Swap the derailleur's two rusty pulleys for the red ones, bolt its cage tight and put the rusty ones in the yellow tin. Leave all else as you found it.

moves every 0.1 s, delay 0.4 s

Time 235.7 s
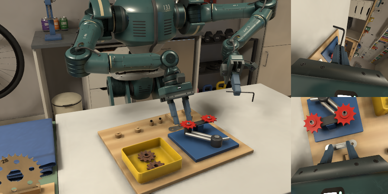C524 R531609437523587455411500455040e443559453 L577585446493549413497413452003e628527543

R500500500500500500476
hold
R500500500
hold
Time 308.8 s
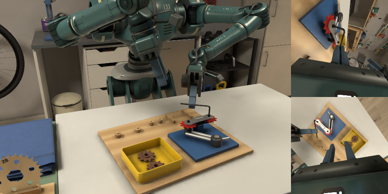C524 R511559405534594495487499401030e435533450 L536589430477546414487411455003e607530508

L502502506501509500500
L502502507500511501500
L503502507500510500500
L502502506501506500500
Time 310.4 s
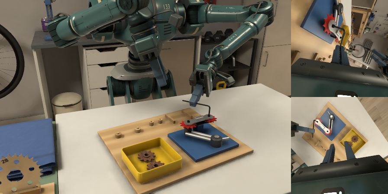C524 R510559405534594495487500401030e435533450 L537589434455546423476411461003e615529516

L504502505501499500500
hold
hold
L505502506501502500500
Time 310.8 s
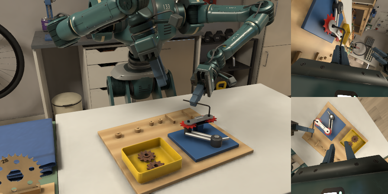C524 R510559405534594495487500401030e435533450 L537589434453546425474411462003e615529517

L506502507501505500500
hold
L505502505
hold
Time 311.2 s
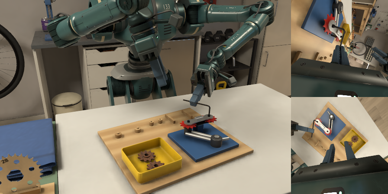C524 R510559405534594495487500401030e435533450 L537589435451546426474411462003e616529518

hold
L506502506501502500500
L507502508501505500500
L506502507501504500500
hold
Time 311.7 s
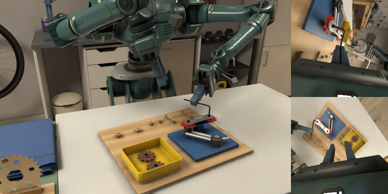C524 R510559405534594495487500401030e435533450 L537589435448546428473411463003e616529519

L505503505
hold
hold
L507503506502503500500
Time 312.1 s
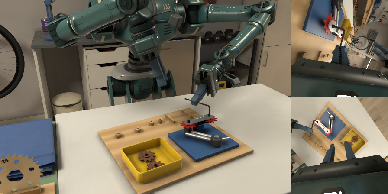C524 R510559405534594495487500401030e435533450 L538589436444545431471411465003e617530520

L508503508502506500500
L508503507501504499500
L505503505
L504503504501500499500
hold
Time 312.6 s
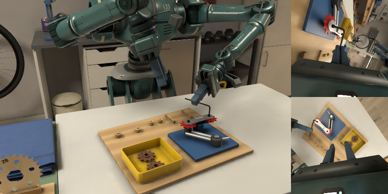C524 R510559405534594495487500401030e435533450 L539589437440546434469411466003e618529521

hold
R512500501500498499479
R524500501500495499500
R534506501500492498500
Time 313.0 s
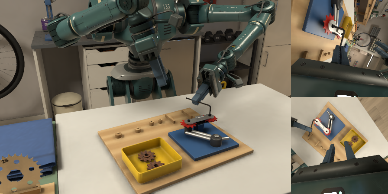C524 R510559405534594495487500401030e435533450 L539589437440546435469411467003e618529521

R538514501500489497500
R531528501500487496500
R520539501500486496500
R511547501500485495500
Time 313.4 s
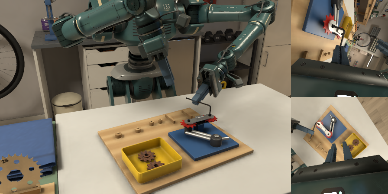C524 R521561406537593499496500400008e443533450 L539589437440546435469411467003e618529521

R507547500500485495500
R504548500500485495500 L504503504
R503547500501485496500
R502545500501487497500
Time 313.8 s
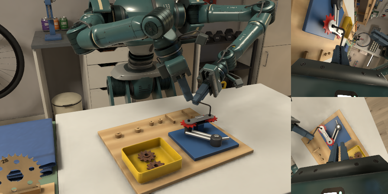C524 R529576406542591507515500401008e450541450 L539589437440546435469411467003e618529521

R501542500501489497500
R500533500500492498500
R500524500500495499500
R501514500
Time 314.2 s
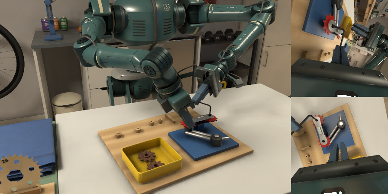C524 R530597406545588518537500407008e455551452 L539589437440546435469411467003e618529521

R501509500
R500507500
R500510500500500500500
R500511500
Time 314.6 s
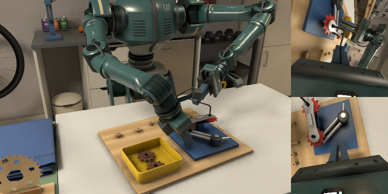C524 R530609406545587522544500410008e461555454 L539589437440546435469411467003e618529521

hold
hold
L505503505
L506503505
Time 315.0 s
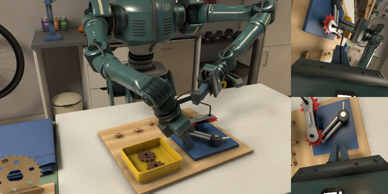C524 R530609406546586523545500410008e461555454 L539589437440546435468411467003e618529521

L506503505501499500500
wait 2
L502502500502494499500
L498502496502489499500
L498501495501490500500
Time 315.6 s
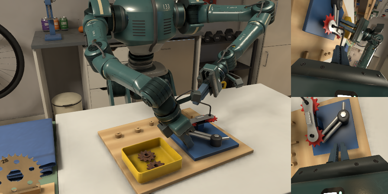C524 R530609406546586523545500410008e461555454 L539589437440545434469411467003e619530522

L498501496501494500500
hold
L499500498500499500500
L500499499
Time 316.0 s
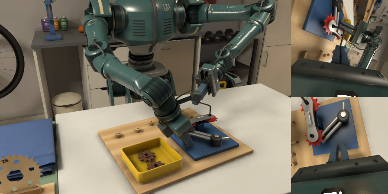C524 R530609406546586522545500410008e461555454 L538589436447546429471411463003e617529519

L500497499
L500495499
L500496499
L500498498
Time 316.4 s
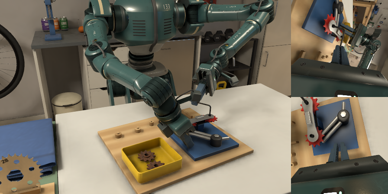C524 R530609406546586522545500410008e461555454 L538589436450547427473412462003e616528518

hold
hold
hold
hold
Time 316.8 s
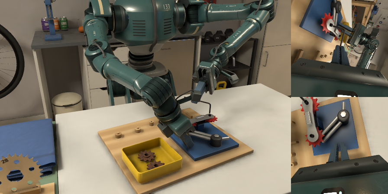C524 R530609406546586522545500410008e461555454 L538587436450547427473412462003e616526518

hold
L502502498
L502502497
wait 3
L500498499
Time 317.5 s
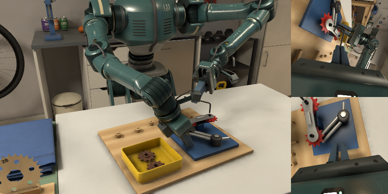C524 R530609406546586522545500410008e461555454 L538587435450547427473411462003e616526518

R500509500 L500495499
R500500500
R500489501500501501521
R500475501499503501500 L500500500
R500465500499506502500
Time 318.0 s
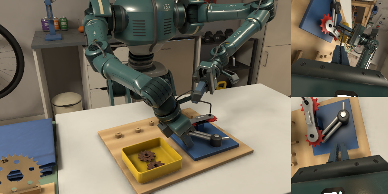C524 R530609406546586522545500410008e461555454 L538586435450546427473411462003e616525518

R499458500499510503500
R498452500499513504500
R496450500499515504500
R495450500499517505500
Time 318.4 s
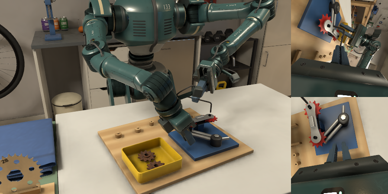C524 R530599406545587520540500408028e457552452 L538585435450547427473412462003e616525519

R492450500499518505500
R487452500500517505500
R477461500500516504500
R467473499500514504500
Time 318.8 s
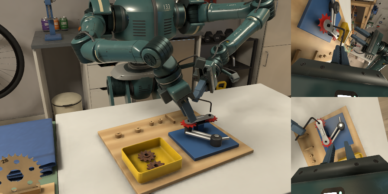C524 R529580406543590510522500402029e450542450 L538585435450547427473412462003e616525519

R465486499501511503500
R472496500501507502500
R484501500
R493501499500501501500
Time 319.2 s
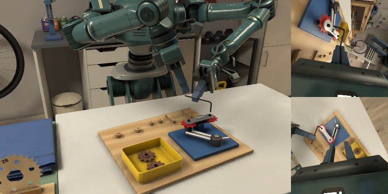C524 R521562406537593498497499400029e442533450 L538585435450547427473412462003e616525519

R497501500
hold
hold
hold
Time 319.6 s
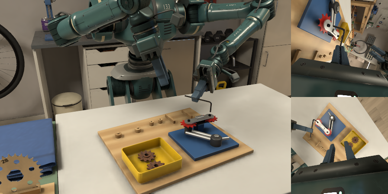C524 R511559405535594495488500401029e435533451 L538585435450547427473412462003e616525519

hold
hold
L499499501
hold
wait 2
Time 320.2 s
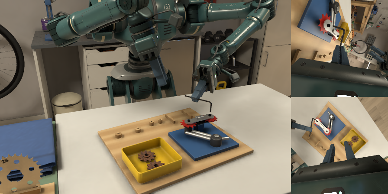C524 R510559406534594495487500401029e435533451 L538585435450547427473412462003e616525519

hold
L500499499500499500500
L497496496500494500500
L491493492500488500500
L480494482500483500500e472492471
L470498474500480499500
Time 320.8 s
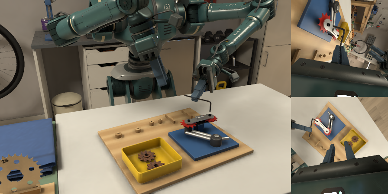C524 R511559406534594495487500401029e435533451 L538585435450547427473412462003e616524518

R500500499 L465501471500478499500
L466502474500478500500
L476504482500482500500
L487506489500486500500
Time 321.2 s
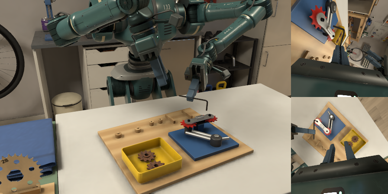C524 R511559406534594495487500401029e435533451 L530583428469547417483412456003e604522507

L495504494499492500500
L498502498500496500500
L500501500500499500500
hold
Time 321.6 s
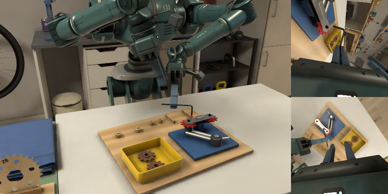C524 R511559405534594495487500401029e435533451 L519584419493547412496412453003e585526494

hold
hold
L499504503500503496500e496496499
L497508506499505493500
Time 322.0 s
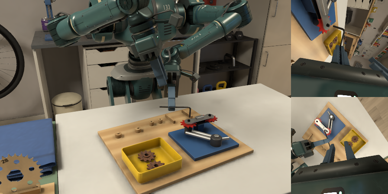C524 R511559405534594495487500401029e435533451 L519585419496547412497412453003e583527493

L498508504499504493500
L499507502500502494500
L499506500500500496500
L500504500
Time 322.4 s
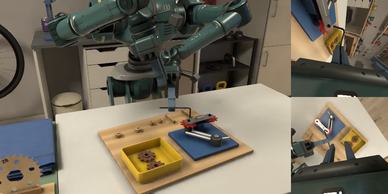C524 R511559405534594495487500401029e435533450 L518587420495546412491412454003e582526493

L500503500
hold
L499502500
L498502500
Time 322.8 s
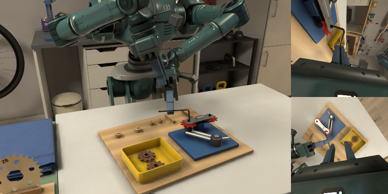C524 R511559405534594495487500401029e435533451 L518589420496546412485412454003e580527492

L497502500
L498501500500501503500
L500499501501501508500
L502497500502500512500
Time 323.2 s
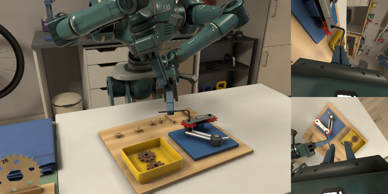C524 R511559405534594495487500401029e435533450 L518589420497546411485412455003e580527492

L502498500502500509500
hold
hold
L501503502501504501500
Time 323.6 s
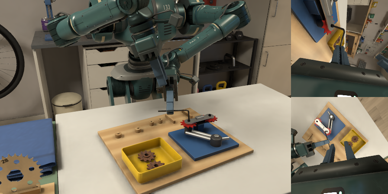C524 R511559405534594495487500401029e435533451 L518588420492546412493411454003e583528493

L501503504501508501500
L501504506501510501500
L501504506501510501500e514498507
L501503506501510501500e513497507
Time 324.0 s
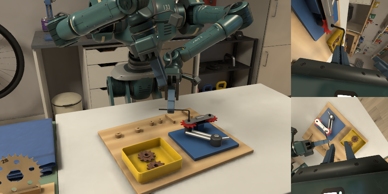C524 R511559405534594495487500401029e435533451 L518588421489546412493411454003e586528494

L502503505502509501500e512497507
L501503503502505501500e507499504
hold
hold
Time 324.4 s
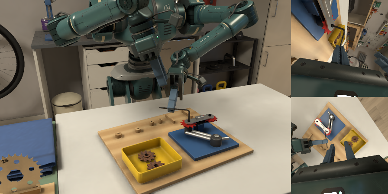C524 R511559405534594495487500401029e435533451 L518588423475545414487411457003e591527497

hold
L502503503501504501500
L502503505501508501500
L502503506502510501500
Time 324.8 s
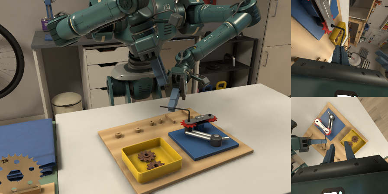C524 R511559405534594495487500401029e435533451 L518588423471546416485411457003e593527498

L502503506502510500500
L502503506501510500500
L502503505501509501500
L502503503502505501500
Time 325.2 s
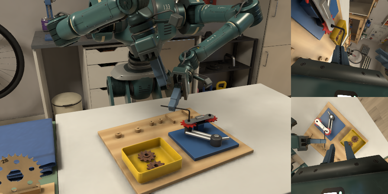C524 R511559405534594495487500401029e435533451 L519588425463546419481411459003e597527500

hold
hold
hold
L502503503501504501500
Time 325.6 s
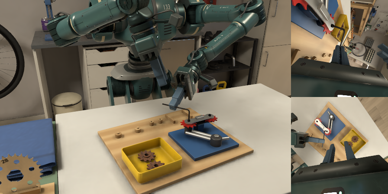C524 R511559406534594495487500401029e435533451 L519588426453546424475411462003e601527503

L503503504501508501500
L503503504502510500500
L503503504502510500500
L503503504501510501500
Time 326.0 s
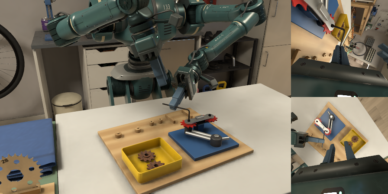C524 R511559405534594495487500401029e435533451 L520588427451546425474411462003e602527504

L503503504501509501500
L503503503502505500500
hold
hold
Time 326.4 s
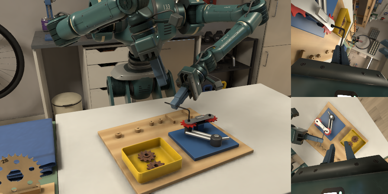C524 R511559405534594495487500401029e435533451 L521588428440546434469411467003e605528506

hold
L502503503501504501500
L503503504501508501500
L504503504502510500500
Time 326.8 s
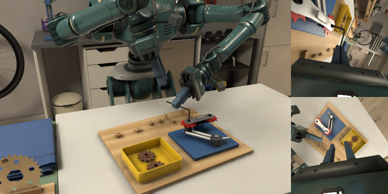C524 R511559405534594495487500401029e435533451 L521588429438546437467411468003e606528507

L504503503502510500500
L504503503501510500500
L504503503501509500500
L503503502502505500500
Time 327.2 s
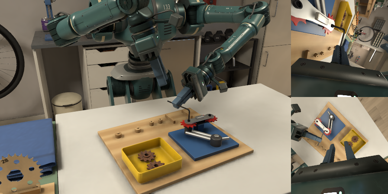C524 R511559406534594495487500401029e435533451 L522588430431546443464411471003e607529508

hold
L501503501
L501503501501500500500
hold
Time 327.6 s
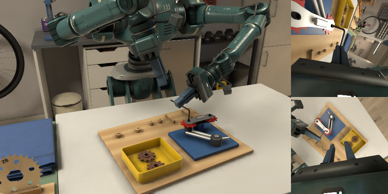C524 R511559405534594495487500401029e435533451 L523588431425546452461411476003e608530509

L501503501502501500500
L502503502502504500500
L503503502501507500500
L504503502501509500500
L505503502502510500500
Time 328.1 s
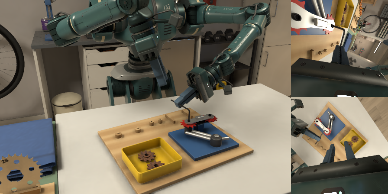C524 R511559405534594495487500401029e435533451 L524588431425546453461411476003e608530509

L505503502502510500500
L505503502501509500500
L503503502501506500500
hold
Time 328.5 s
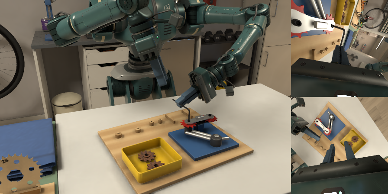C524 R511559406534594495487500401029e435533451 L525588432420546462458411481003e608532509

hold
L500495500
L499488500502498500500
L496489498501493500500
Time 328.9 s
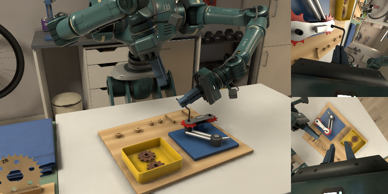C524 R511559405534594495487500401029e435533451 L526588433416546471456411486003e607533508

L494498497500486500500
L493501495499481500500
L492500493499477500500
L491499492500474500500
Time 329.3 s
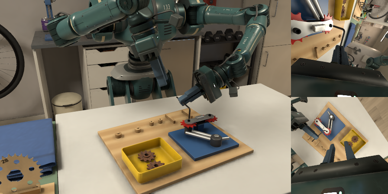C524 R511559405534594495487500401029e435533451 L526585433417546469457411483003e608530509

L491499490500473500500
L492500488500472499500
L494500488500472499500
L496500488500473499500
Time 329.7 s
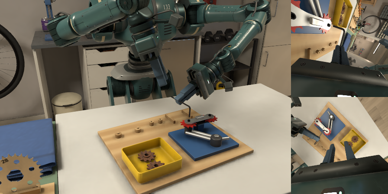C524 R511559405534594495487500401029e435533451 L522585430430546446464411471003e607526508

L497499488500475500500
L498499490500480500500e472497485
L499500493500484499500
L500500495500490499500
